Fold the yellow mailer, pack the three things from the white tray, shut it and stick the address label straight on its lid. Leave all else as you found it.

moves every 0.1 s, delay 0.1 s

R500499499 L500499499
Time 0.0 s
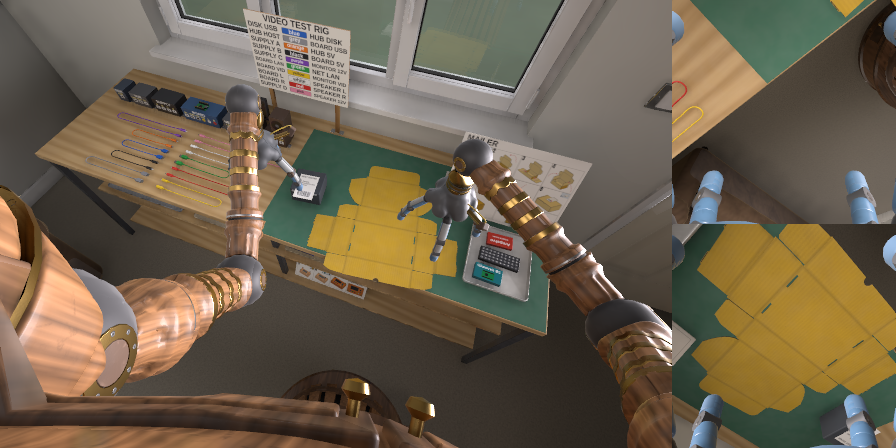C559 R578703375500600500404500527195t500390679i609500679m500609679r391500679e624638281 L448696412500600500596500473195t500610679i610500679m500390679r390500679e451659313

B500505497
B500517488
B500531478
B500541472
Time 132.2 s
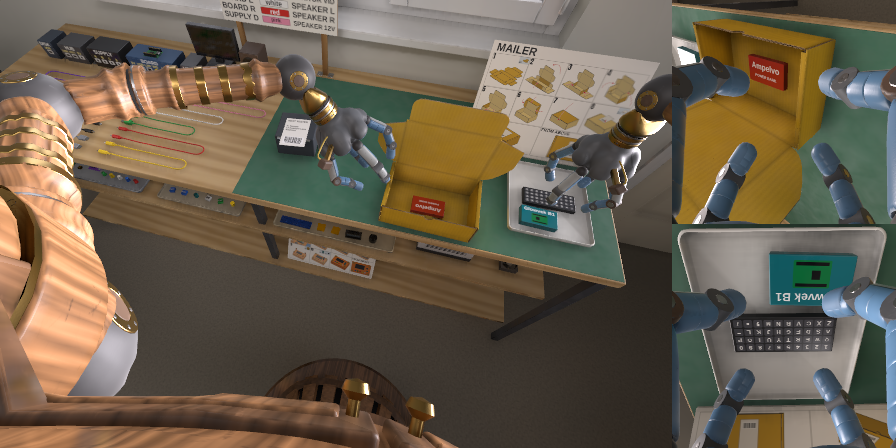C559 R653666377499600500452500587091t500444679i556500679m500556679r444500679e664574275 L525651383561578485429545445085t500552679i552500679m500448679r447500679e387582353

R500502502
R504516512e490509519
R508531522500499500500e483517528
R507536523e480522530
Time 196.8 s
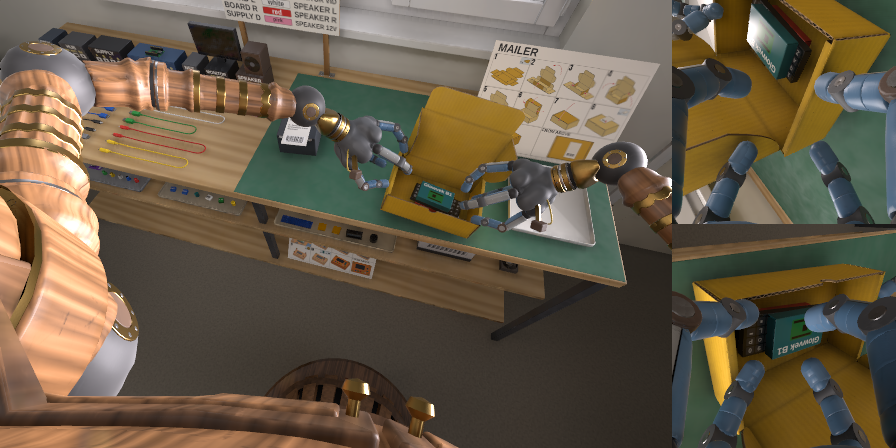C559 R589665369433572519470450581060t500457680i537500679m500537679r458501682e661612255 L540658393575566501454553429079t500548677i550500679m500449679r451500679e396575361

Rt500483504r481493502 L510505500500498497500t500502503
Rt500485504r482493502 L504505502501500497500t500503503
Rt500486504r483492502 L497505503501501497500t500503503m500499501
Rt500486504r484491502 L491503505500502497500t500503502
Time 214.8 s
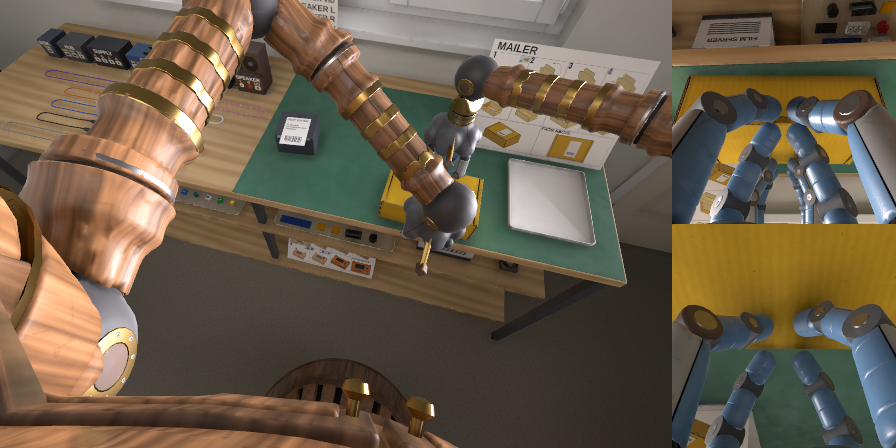C559 R573668399502600506455496589031t500474679i527498680m500525679r476500679e634572315 L557666354515589544413533463015t500517679i517500679m500482679r482499679e472548370

R499499498t500488503i502503500m500503500r497500500 L489490500t500507500i507500500m500493500r493501500
R500487498r497500500 L477479502500501501500t500509500i509500500m500491500r491500500
R506478494502500503500i502500500 L468476507501510506500r492500500e475467499
R514474487502500507500t500504498 L464480512503521512500t500504500e478459495
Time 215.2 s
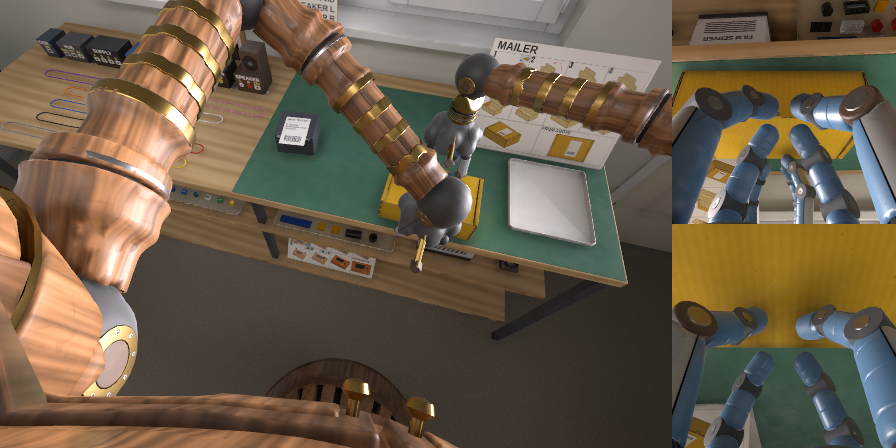C559 R573667399502600506455496589040t500467681i527501679m500526679r474500679e634571314 L554663354514589543413532463022t500521679i520500679m500480679r480500679e467544370

R526479480502500511500t500508497i500499499 L463483514505527516500e469473498
R534487475503499514500t500508497 L464485515505528518500e460492502
R537491474503499516500 L464485517504528518500e460494500
R537491474502500517500 L463486517505528517500e457496499
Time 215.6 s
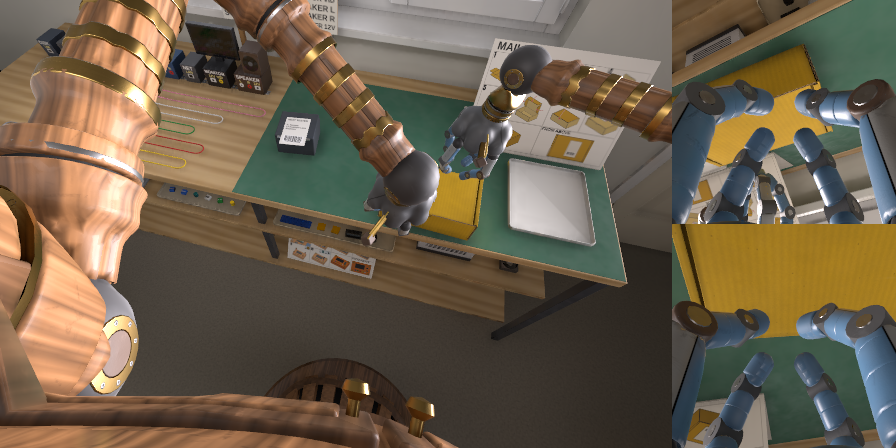C559 R583657391487599510456485589038t500470680i528501679m500527679r473500679e650571299 L536654361511589544401512500034t500527679i526500679m500474679r473500679e453532369

R537491473502500517500 L463487516505527517500e460498498
R535491474502499516500 L463489516506527518500e463500497
R523494482501499511500 L465490517506527519500e465505497
R508498493 L465493517507526520500e471504497
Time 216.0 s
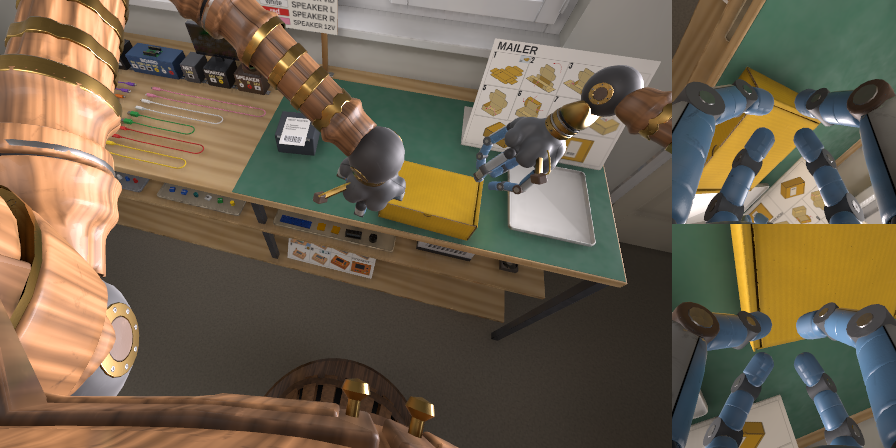C559 R598653380463592514461471587036t500472679i528500678m500527679r472500679e663580274 L520648368507588547410485542034t500527679i526500679m500474679r473500679e435530368

L466497519508525520500e478501497
L467499519508524521500e480505498
L468501518509523521500e484507498
L470502518510523521500e486507499
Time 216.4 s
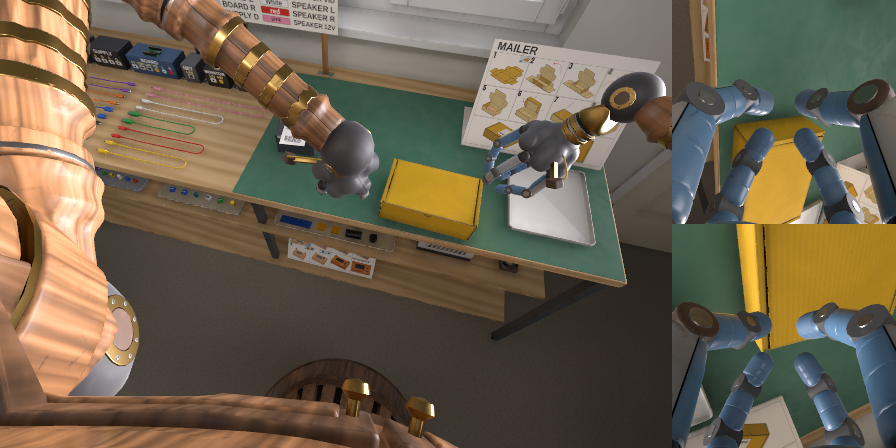C559 R600653378460591513461470587036t500472679i528500678m500527679r472500679e665582270 L506646377500584555442455568034t500527679i526500679m500474679r473500679e423531366

L470504519511523522500e488512499
L470507519511522522500e488514500
L471510519512522522500e489516501
L472510520513522522500e486520500
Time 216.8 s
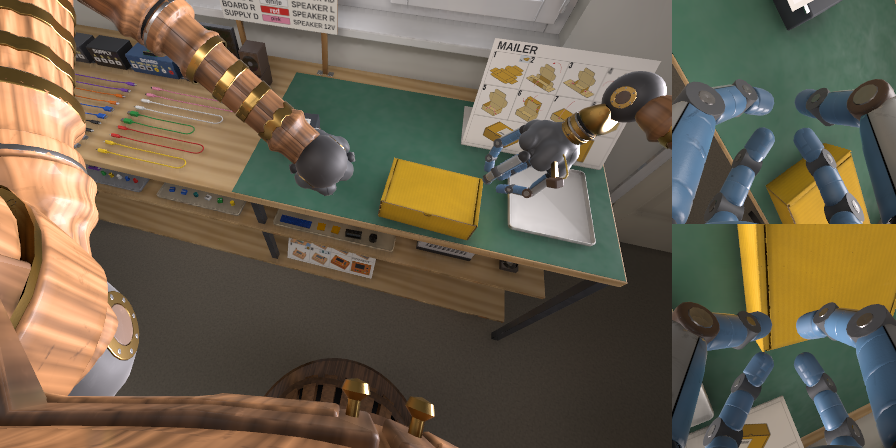C559 R600652378460591513461470587036t500472679i528500678m500527679r472500679e664582271 L492648386496574568487433573034t500527679i526500679m500474679r473500679e416534366

L472512520513521522500e478528498
L471512520513521522500e471529495
L471512520513521522500e468527492
L471512520513521522500e465526488
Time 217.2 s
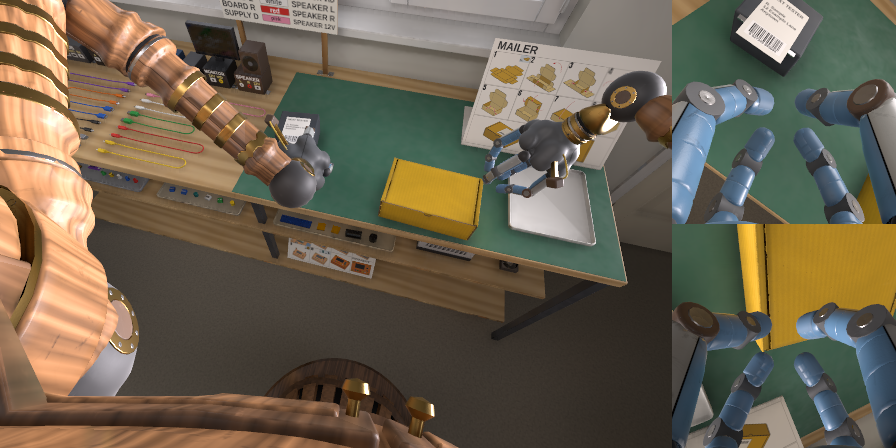C559 R600653378460591513461470587036t500472679i528500678m500527679r472500679e665582270 L480652396498558581534424555034t500527679i526500679m500473679r473500679e406544364

L474516522512520520500e467524487
L477521524511518518500e471522488
L486526525507512511500e475532488
L496529523503506504500e477542487
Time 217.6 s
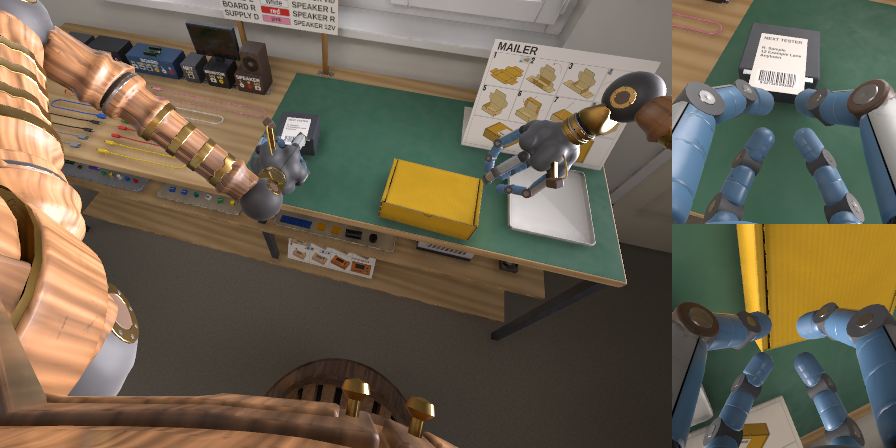C559 R601652378460591513461470587036t500472679i528500678m500527679r472500679e665582271 L470659407508544589570434527034t500527679i526500679m500473679r473500679e393554359

L500520515e487533491
R500500499 L500508505e496516496
L501500500500500499500
hold
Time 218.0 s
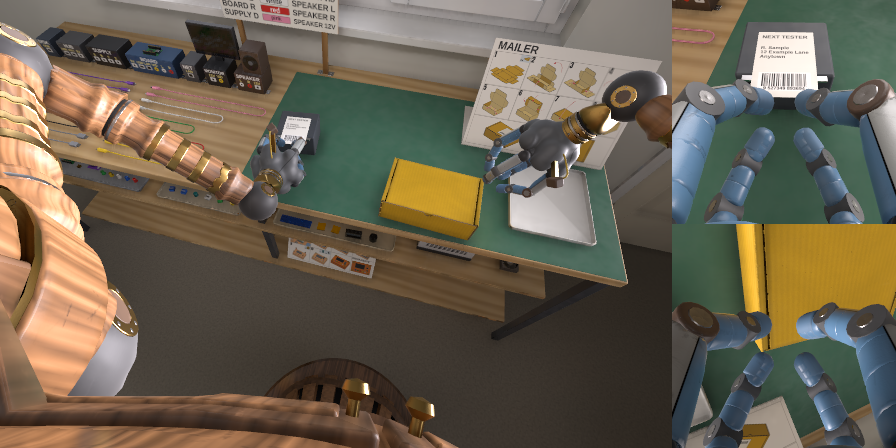C559 R601652378460591513461470587036t500472679i528500678m500527679r472500679e665582270 L469667414510542590574436521034t500527679i526500679m500473679r473500679e387565355

hold
hold
L500504507500501500500e495508496
L500508514e489518491
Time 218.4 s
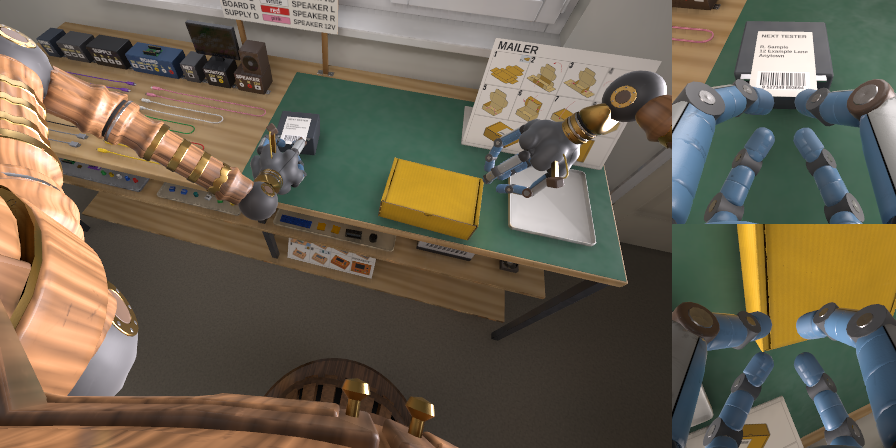C559 R601653378460591513461470587036t500472679i528500678m500527679r472500679e665582271 L469668414511542590574436521034t500527679i526500679m500473679r473500679e386566355

L499509517500501500500e489521490
L501508516500502500500t500497500i497500500m500503500r503500500e490521490
L501504515t500495500i495500500m500506500r505500500e492518491
L501501513t500495500r505500500e497513495
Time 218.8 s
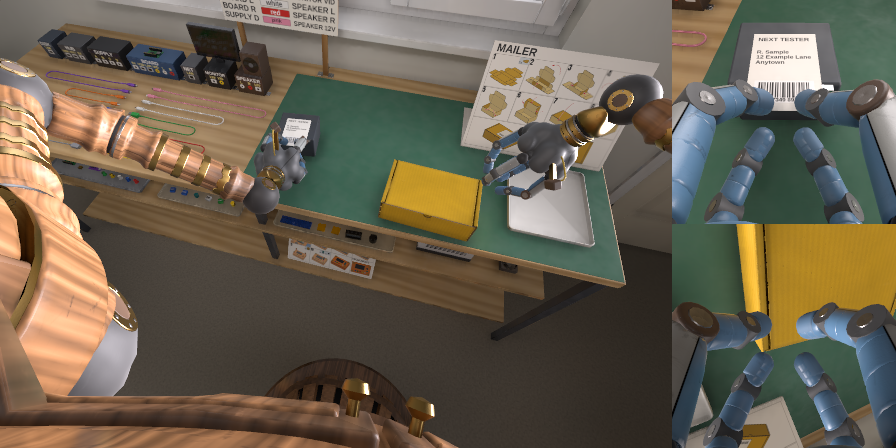C559 R601654378460591513461470587036t500472679i528500678m500527679r472500679e665583271 L470673422512542590574436520031t500526679i525500679m500474679r474500679e382575351

L501500512t500495500i494500500m500506500r506500500e499510497
L502500511t500495500i494500500m500506500r506500500e500509498
L501500507t500495500i494500500m500506500r506500500e499507498
Lt500495500i494500499m500506499r506500499e501503500
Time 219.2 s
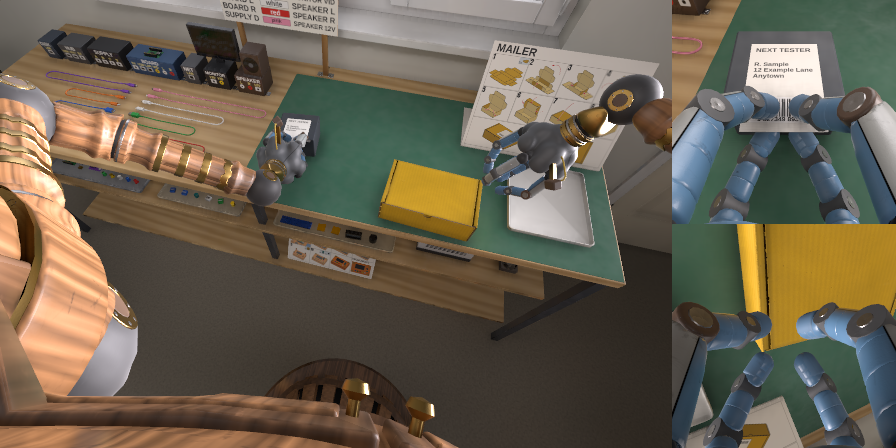C559 R601654378460591513461470587036t500472679i528500678m500527679r472500679e665583271 L470674427512543590574436520018t500519679i519500679m500481680r481500679e380580349

Lt500495500i497499499m500507499r506500499
Lt500495500i499499500m500506500r506500500
Lt500500499i500499500m500505500r505500500
Lt500500499m500507499r505500500
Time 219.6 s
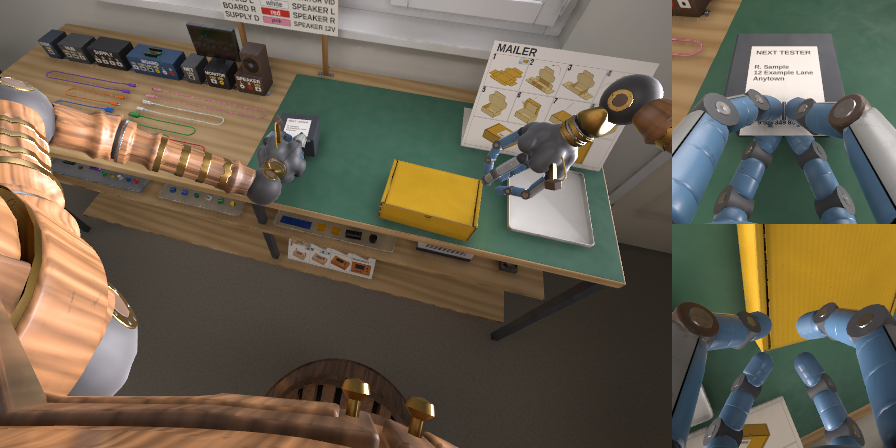C559 R601654378460591513461470587036t500472679i528500678m500527679r472500679e665583271 L470673427513542590574436520009t500515680i516501679m500487680r487500679e380580349

Lt500497499i498500499m500504498r502500499
Lt500493497i492499496m500508495r507500495
Lt500489495i487499493m500514491r513500492
Lt500488494i484499491m500517490r516500490
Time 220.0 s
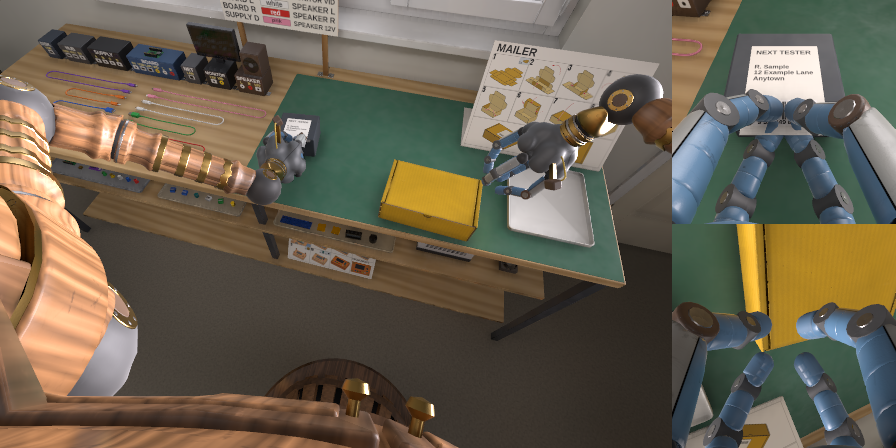C559 R601654378460591513461470587036t500472679i528500678m500527679r472500679e665583271 L470673428513542590574436520006t500514679i516501679m500489680r488500679e380580349

Li485498492
Li487497492m499516490
L499500499i488497493m499515491
L499494499i488496493
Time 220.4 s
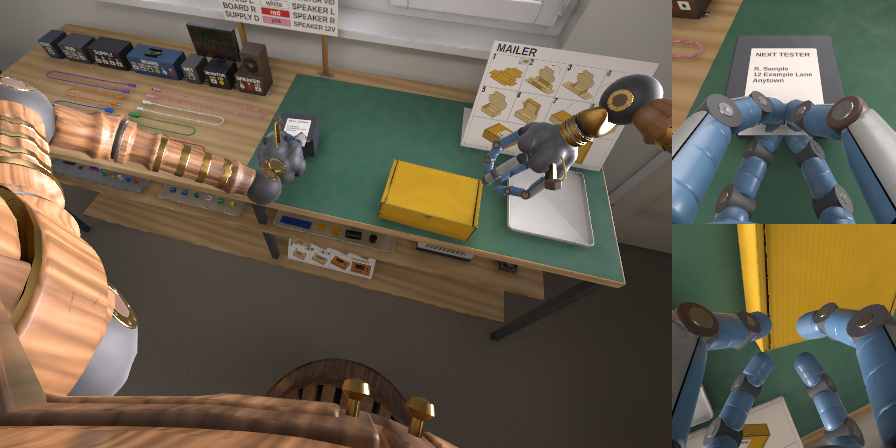C559 R601654378460591513461470587036t500472679i528500678m500527679r472500679e665583271 L470673428513542590574436519004t500513679i513502678m501490679r490500678e380580349

L499485498
L498474494i488499493m498515491
L498465490t500493496i490499494m498513493r512500493
L498460489t500495497i492499496m497510494r509500495
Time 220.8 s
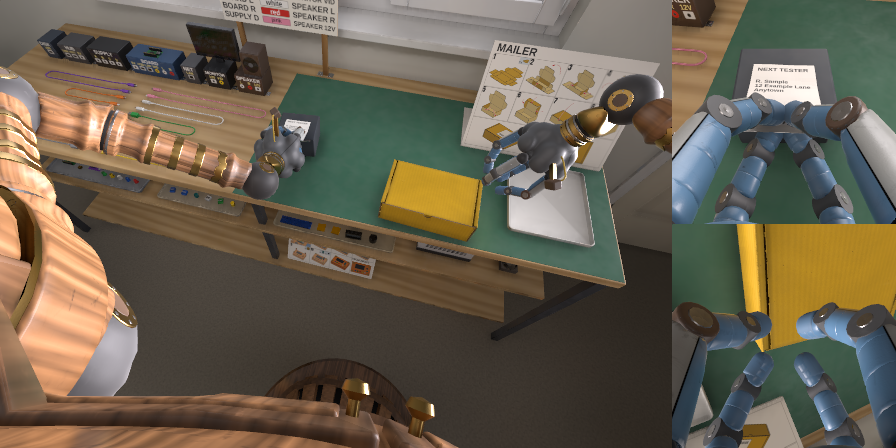C559 R601654378460591513461470587036t500472679i528500678m500527679r472500679e665583270 L470667426513542590574436520002t500512678i512501677m501490679r490500678e378575348

L502461487t500493496i491499495m499512493r511500494
L519474483500501500500i489499494m499514492r512500493
L536489479501503500500t500491495i487499493m499515491r514499492
L545495478501503500500i487499492
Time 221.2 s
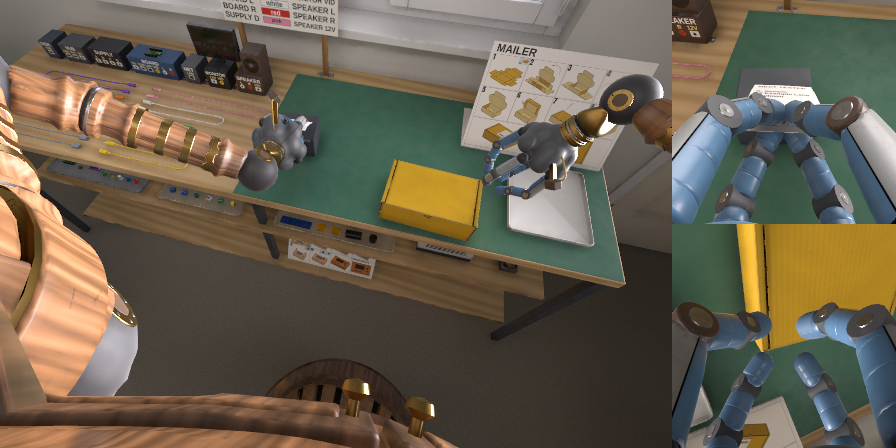C559 R601654378460591513461470587036t500472679i528500678m500527679r472500679e665583271 L475652420514543589575436519003t500512679i512501677m501490679r490500678e377564349

L546496477500503500500t500493496i490499494m499513492r512499493
L546496476500503500500t500494497i492499495m499511494r509499495
L545496476501503500500
L546495476500503500500
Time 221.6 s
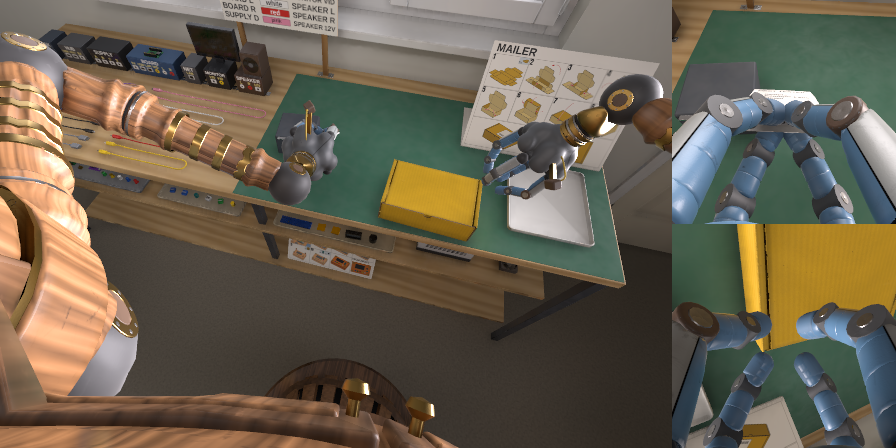C559 R601654378460591513461470587036t500472679i528500678m500527679r472500679e664583271 L495650409519542589575436515003t500512679i512501677m501490679r490500678e389570357

L545495477500503500500t500494497
L544496477500503500500e537518514
L545496477500504499500
L545496477500504500500
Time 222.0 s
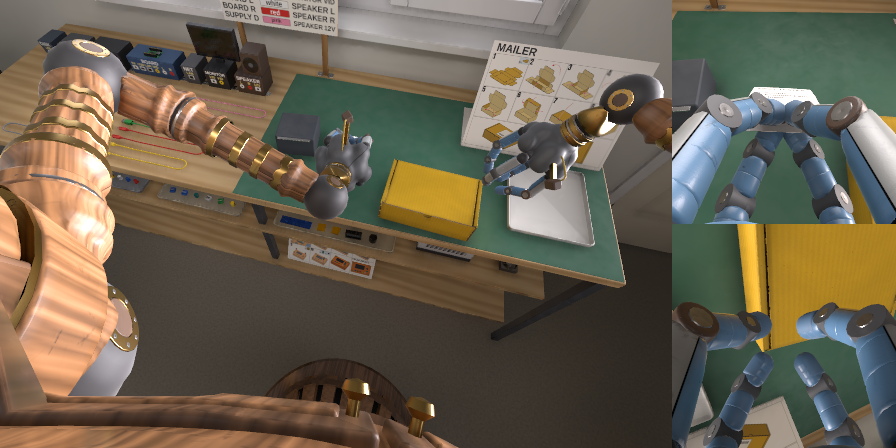C559 R601654378460591513461470587036t500472679i528500678m500527679r472500679e664583271 L516648399523543588576436511003t500512679i512501677m501490679r490500678e406576364

L544496477501503500500
L544498476501503499500
L544499477500503499500
L541502478500502500500
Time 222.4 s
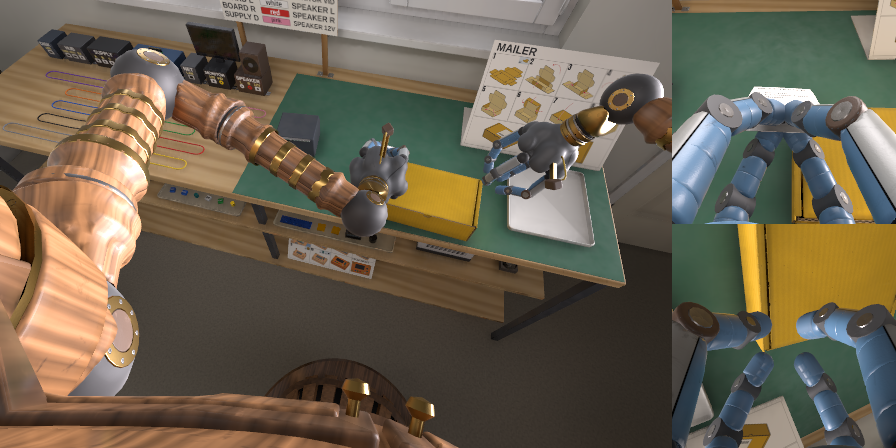C559 R601654378460591513461470587036t500472679i528500678m500527679r472500679e664583271 L536647389527542586576436507003t500512679i512501677m501490679r490500678e425583369

L538505480
L536508481500501500500t500495497i490499495
L535510481
L534512481
